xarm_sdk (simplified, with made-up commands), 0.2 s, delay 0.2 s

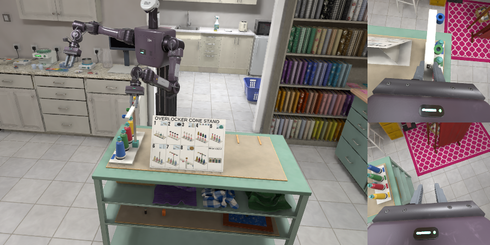R 606 -298 1273, 56 14 -82, 26 -97 1, 30. L 582 271 1117, 46 26 -85, 50 -87 0, 22. Base. Camera 1688 1356 1808, -75 -48 -46, -56 83 4
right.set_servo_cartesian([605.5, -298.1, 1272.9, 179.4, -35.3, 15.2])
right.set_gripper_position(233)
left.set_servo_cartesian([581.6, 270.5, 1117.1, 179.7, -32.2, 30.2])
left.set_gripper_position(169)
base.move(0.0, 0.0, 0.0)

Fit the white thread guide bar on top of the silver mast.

right.set_servo_cartesian([605.6, -298.2, 1272.8, 179.5, -35.3, 15.2])
left.set_servo_cartesian([581.6, 270.6, 1106.3, 179.7, -32.2, 30.2])
left.set_gripper_position(78)
base.move(0.0, 0.1, 0.0)
